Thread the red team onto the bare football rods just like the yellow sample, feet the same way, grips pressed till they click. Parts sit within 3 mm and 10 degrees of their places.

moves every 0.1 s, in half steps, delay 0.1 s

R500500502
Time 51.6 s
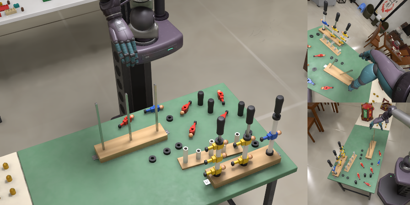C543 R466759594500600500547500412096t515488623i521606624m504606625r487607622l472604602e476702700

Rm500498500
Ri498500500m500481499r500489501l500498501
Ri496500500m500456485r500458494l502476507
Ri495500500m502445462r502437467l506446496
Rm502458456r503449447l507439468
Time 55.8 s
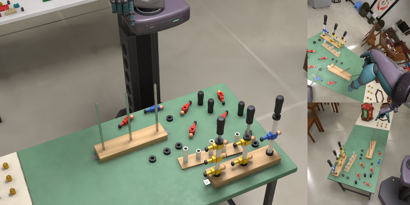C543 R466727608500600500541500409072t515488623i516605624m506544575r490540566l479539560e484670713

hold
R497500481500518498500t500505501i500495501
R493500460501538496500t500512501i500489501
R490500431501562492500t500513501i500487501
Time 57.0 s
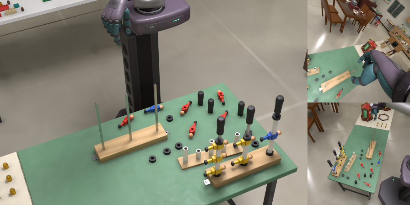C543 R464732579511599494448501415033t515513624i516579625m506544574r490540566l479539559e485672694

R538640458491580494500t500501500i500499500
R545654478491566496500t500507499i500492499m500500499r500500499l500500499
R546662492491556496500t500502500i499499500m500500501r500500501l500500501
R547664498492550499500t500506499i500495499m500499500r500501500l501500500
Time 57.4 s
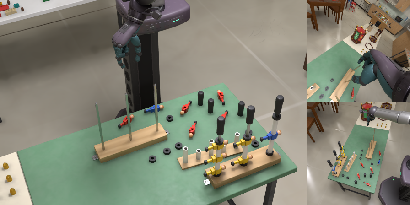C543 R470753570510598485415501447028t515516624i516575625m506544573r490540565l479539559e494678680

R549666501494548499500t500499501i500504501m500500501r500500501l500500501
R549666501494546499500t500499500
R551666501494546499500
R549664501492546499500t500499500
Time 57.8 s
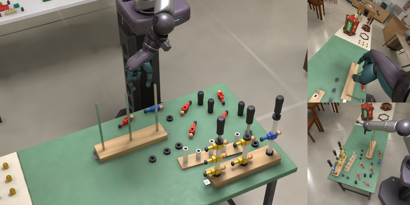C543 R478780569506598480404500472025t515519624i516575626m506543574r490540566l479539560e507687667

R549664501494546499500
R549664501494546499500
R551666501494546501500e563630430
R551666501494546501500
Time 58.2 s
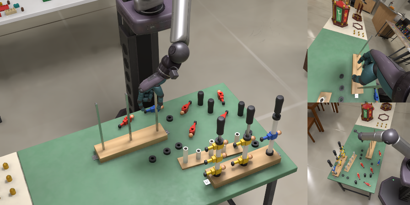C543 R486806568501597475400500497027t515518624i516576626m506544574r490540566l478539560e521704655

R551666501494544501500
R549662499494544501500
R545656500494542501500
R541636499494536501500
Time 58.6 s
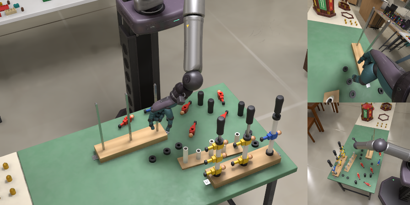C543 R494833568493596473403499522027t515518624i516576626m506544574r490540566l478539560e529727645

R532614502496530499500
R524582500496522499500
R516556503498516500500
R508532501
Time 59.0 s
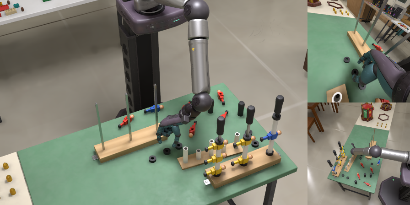C543 R500853568487595472408500540027t515518624i516576626m506544574r490540566l478539560e531747640

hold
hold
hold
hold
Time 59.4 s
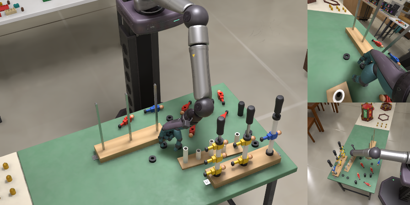C543 R501857568486595472410500544027t515518624i516576626m506544574r490540566l478539560e530752640

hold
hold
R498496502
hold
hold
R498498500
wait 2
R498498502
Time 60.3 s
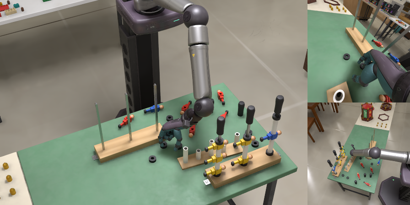C543 R501857567486595472410500544027t515518624i516576626m506544574r490540566l478539560e530752640

R488498498500494500500
R472498487500484500500
R454498475500472500500
R439498467500462498500
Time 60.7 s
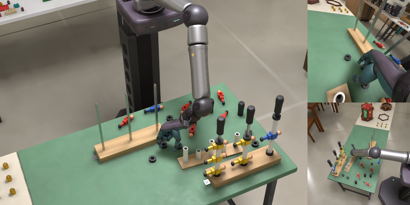C543 R499857566487595472408499539027t515518624i516576626m506544574r490540566l478539560e530752640

R435498466500458500500
R441498469500460500500
R452498475500468500500
R465498481500478500500
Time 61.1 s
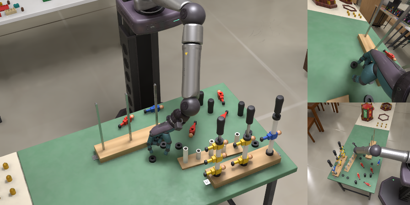C543 R489857561494595470402500518027t515518624i516576626m506544574r490540566l478539560e527749638

R477498490498486500500
hold
hold
hold
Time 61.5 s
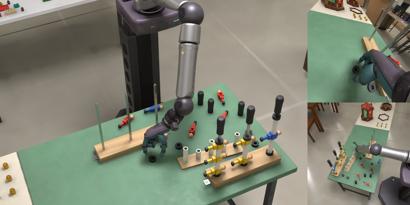C543 R486857559497595469401500510027t515518624i516576626m506544574r490540566l478539560e526747637

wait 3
R500500502
hold
hold
R493504503
R489508506
R487520506e487510494
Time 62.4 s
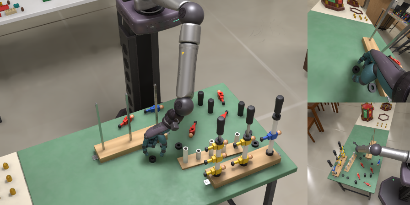C543 R486857559497595469401500510027t515518624i516576626m506544574r490540566l478539560e526748638

R487528504t500505500i499494500e487520492
R491534503
R496532501t500505500i500493500
R500524502t500504500i500493499
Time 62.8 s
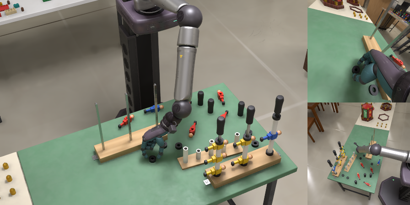C543 R484862559497595469401500510021t515522624i515571626m506544574r490540566l478539560e524750636

Rt500504500i500493499
Rt500504500i500494500
Rt500501500i500498500
Rt500506499i501495499m500500499r500500499l501500499
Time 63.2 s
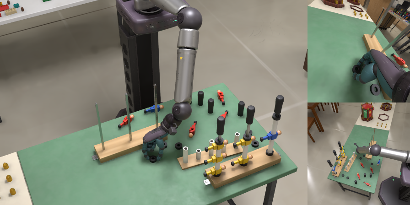C543 R484864559497595469401500510016t515524625i515566626m506544574r490540566l478539560e524752636

Rt501512497i502489496m500500497r500500497l501500497
Rt501518495i502484494
Ri502485495m500500497r500500497l501500497
Rm500500497r500500497l501500498
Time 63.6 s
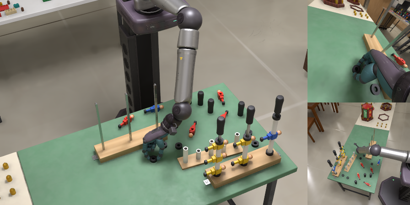C543 R484864559497595469401500510014t515525624i515564625m506544572r490540564l479539557e524752636

Rm500500497r500500497l500500498
R496484501i502485496m500500497r500500497l500500498
R496454501502498500500m500500497r500500497l500500498
R496412501500490500500t501514496i502487496m500500497l500501498
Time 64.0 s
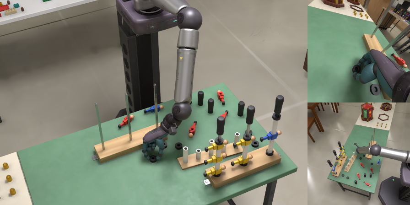C543 R484863559497595469401500510013t515526624i515564625m506544568r490540560l479539554e524752636

R495372505500480500500t501509499i502491498m500500497r500501497l500501498
R490348508500462500500t500507499i501493498m500500497
R486336512500444500500t501508499i501492498m500501498l500501499
R481332513500426500500t501511497i501490497m500501498r499501499l500501499e465332557
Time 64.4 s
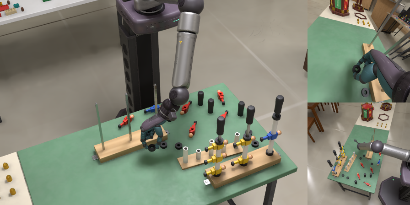C543 R483843560501595469400500497014t515525624i515565625m506544564r491540557l479540552e525736640

R479332514500414500500t501513497i501489497r499502499e436330562
R475332516500408500500t502514496i502487496l500501499e394330566
R472336519500404500500t501512497i502489497
R467350523500412500500t501510498i502490497r500501499
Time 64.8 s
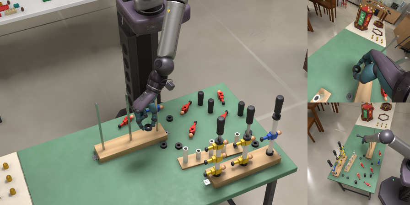C543 R481817562515595473412501452014t515526624i515565625m506545563r490542556l478542551e517709649

R462376528498428500500t501508499i501492498e322388571
R458400531498444500500t501510498i501490497e333418569
R457418533498452500500t501513497i501488497e341442569
R445430543500460502500t501515496i502486496
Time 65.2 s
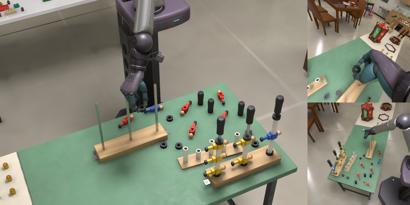C543 R475798566525595481437501422014t515525624i515565625m506545563r490543556l478542551e490689660

R431440555500466500500t502517495i503485495
R421452565500472500500i503484495e360480586
R418466569498480500500e381488582
R425478564
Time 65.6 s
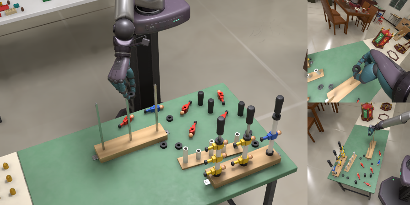C543 R465789575527595486453501412014t515526624i516565625m506545563r490543556l478542551e466682673

R442490550t501513497i501487496
R459496537t501507499i501492498r500501500
Ri501493498
Ri501493498
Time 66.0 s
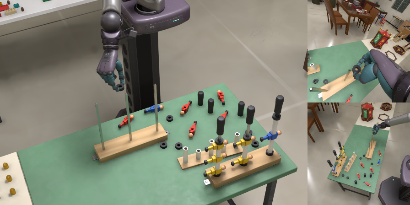C543 R455787582528595486456500410015t515525624i515565625m506545563r490543556l478542551e454681682

R497500506m500500501r500500501
Rl500500501
hold
hold
R511500496
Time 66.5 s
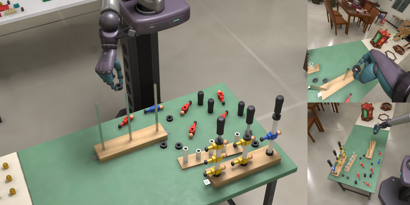C543 R455787583528595486456500410015t515525624i515565625m506545563r490543557l478542551e453681684

R524502490
R533504486
R535504486
R524508490
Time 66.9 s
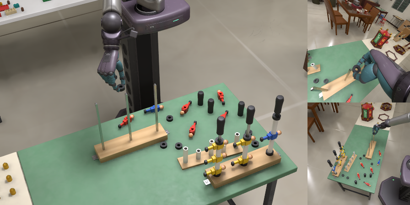C543 R457787582528595486456500410015t515525624i515565625m506545563r490543557l478542552e455681682

R515512497
R506516501
R502520502
R500522502
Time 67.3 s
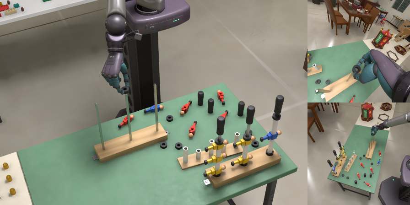C543 R461789580528595486456500410015t515525624i515565625m506545563r490543557l478542552e458682679

R500524502
R500540502
R499560504
R499592504
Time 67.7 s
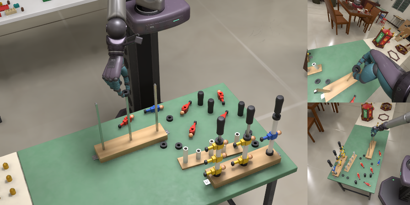C543 R461793580528595486456500410015t516525624i515565625m506545563r490543557l478542552e459683676

R500620502
R500642502
R500654502
R499658504t500508498i501492498
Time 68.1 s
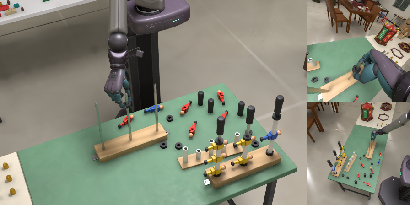C543 R461811580528595487456500410015t516525625i515565625m506545563r490543557l478542552e460690663

R499660504t500510498i501491498
R499654504i501490498r500500499l501500499
R497646504m500500499
R499622504t500511497i501489497
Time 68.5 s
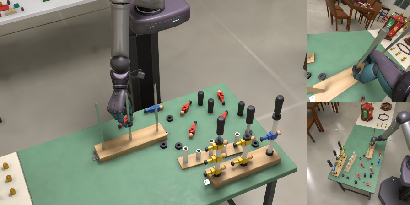C543 R461837580528595487456500410014t516525624i515565625m506545563r490543557l478542551e461707646

R499596504t500508498i501492498
R499564504t500504499i501496499
R499536504t500499500i500501500m500500501
R499516504t500498500i500503500
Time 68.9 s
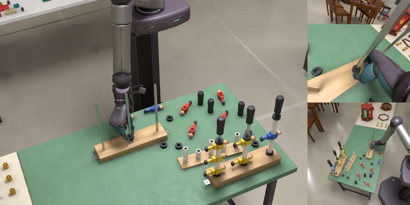C543 R461854580528595486456500410015t516525624i515565625m506545562r490543556l478542551e461721637

Rt500496500i500504500
Rt499491500i500511500m500500502r500499502l500500502
Rt499494500i500509500m500499507r500498506l500499503
Ri500505500m500498508r500499505l501498506
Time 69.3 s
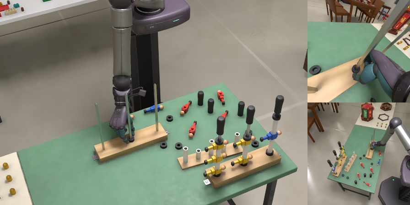C543 R460856581528595486456500410022t516521624i515571626m506545564r490543556l478542551e461723637

Rm500499507r500499503l500499503
Rm500500504r500500502l500499502
Rm500501503r500500502l500500502
Rt500501500r500500503
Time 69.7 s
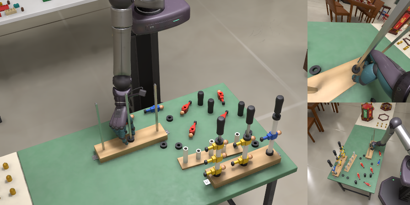C543 R461856580528595486456500410027t515517624i515576626m506543573r490541562l478540556e461723637

R502498500m500500501
Rr500500502l500500502e509500497
hold
Rr500499501
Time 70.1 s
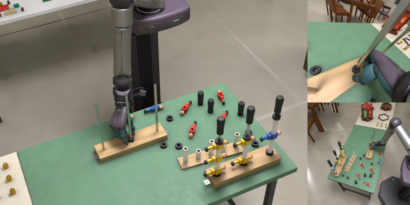C543 R461856580528595486456500410027t515518624i515576626m506544574r490541565l478540558e461723636

Rr500499501l501499501
hold
R500488502
R502458502
R502418502
